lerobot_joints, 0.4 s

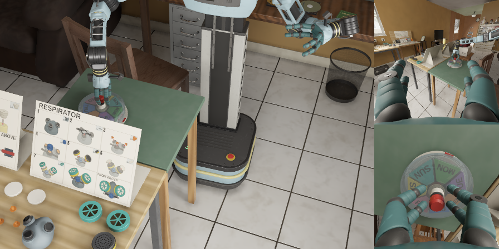R joints 47 58 -60 83 69 -79 5, 492 -376 103, 1 -1 -100, 96 27 1, 38, tips 19 -27 131, 19 27 131, -19 28 131, -19 -27 131. L joints -25 18 67 126 127 -96 33, 290 350 396, 58 -81 -7, -81 -58 -2, 112, tips 19 66 131, 19 -66 131, -19 -66 131, -19 66 131. Torso joints 763. Base. Camera 1819 370 1451, -67 -20 -71, -28 96 0
{"right_j1.pos": 46.8, "right_j2.pos": 57.9, "right_j3.pos": -59.8, "right_j4.pos": 82.9, "right_j5.pos": 68.9, "right_j6.pos": -79.3, "right_j7.pos": 5.2, "right_grip.pos": 34, "right_thumb_x.pos": 18.5, "right_thumb_y.pos": -26.9, "right_thumb_z.pos": 130.8, "right_index_x.pos": 18.6, "right_index_y.pos": 26.9, "right_index_z.pos": 131.1, "right_middle_x.pos": -18.6, "right_middle_y.pos": 27.6, "right_middle_z.pos": 130.6, "right_ring_x.pos": -18.6, "right_ring_y.pos": -27.1, "right_ring_z.pos": 130.9, "left_j1.pos": -25.4, "left_j2.pos": 17.7, "left_j3.pos": 66.7, "left_j4.pos": 125.5, "left_j5.pos": 127.1, "left_j6.pos": -96.4, "left_j7.pos": 33.1, "left_grip.pos": 100, "left_thumb_x.pos": 18.6, "left_thumb_y.pos": 66.1, "left_thumb_z.pos": 131.0, "left_index_x.pos": 18.6, "left_index_y.pos": -66.2, "left_index_z.pos": 131.0, "left_middle_x.pos": -18.6, "left_middle_y.pos": -66.2, "left_middle_z.pos": 131.0, "left_ring_x.pos": -18.6, "left_ring_y.pos": 66.2, "left_ring_z.pos": 131.0, "t1.pos": 763.4, "forward.pos": 0.0, "left.pos": 0.0, "turn_left.pos": 0.0}

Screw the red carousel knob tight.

{"right_j1.pos": 47.3, "right_j2.pos": 61.8, "right_j3.pos": -62.4, "right_j4.pos": 84.6, "right_j5.pos": 71.8, "right_j6.pos": -77.2, "right_j7.pos": -58.9, "right_grip.pos": 34, "right_thumb_x.pos": 18.5, "right_thumb_y.pos": -26.4, "right_thumb_z.pos": 131.0, "right_index_x.pos": 18.6, "right_index_y.pos": 27.2, "right_index_z.pos": 131.1, "right_middle_x.pos": -18.6, "right_middle_y.pos": 27.9, "right_middle_z.pos": 130.6, "right_ring_x.pos": -18.6, "right_ring_y.pos": -27.4, "right_ring_z.pos": 130.9, "left_j1.pos": -25.4, "left_j2.pos": 17.7, "left_j3.pos": 66.7, "left_j4.pos": 125.5, "left_j5.pos": 127.1, "left_j6.pos": -96.4, "left_j7.pos": 33.1, "left_grip.pos": 100, "left_thumb_x.pos": 18.6, "left_thumb_y.pos": 66.1, "left_thumb_z.pos": 131.0, "left_index_x.pos": 18.6, "left_index_y.pos": -66.2, "left_index_z.pos": 131.0, "left_middle_x.pos": -18.6, "left_middle_y.pos": -66.2, "left_middle_z.pos": 131.0, "left_ring_x.pos": -18.6, "left_ring_y.pos": 66.2, "left_ring_z.pos": 131.0, "t1.pos": 763.4, "forward.pos": 0.0, "left.pos": -0.1, "turn_left.pos": 0.0}
